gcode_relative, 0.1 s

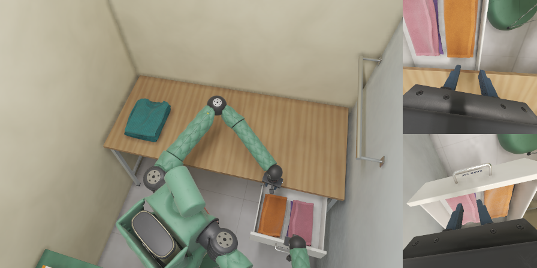R 426 -462 860, 25 14 -96, -50 87 0, 32. L 573 -172 949, 1 0 -100, -35 94 0, 42. Base. Camera -104 -502 2698, 31 44 -84, 72 -69 -10

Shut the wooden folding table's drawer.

T1 G91 G1 X-10.1 Y-8.7 Z-8.8 A1.4 B-2.7 C0.0 S31.7
T2 G91 G1 X-10.5 Y9.0 Z5.1 A-0.2 B-0.1 C-1.8 S42.1
